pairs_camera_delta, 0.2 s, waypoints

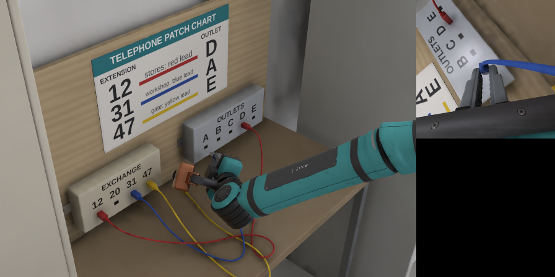R 24 57 1417, -16 -42 89, -38 86 34, 12. Camera 955, 0 -81 -58

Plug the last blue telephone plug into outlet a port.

position x=-2 y=+0 z=-4 rotation rx=+6.4 ry=+3.6 rz=-9.7 grip=-12
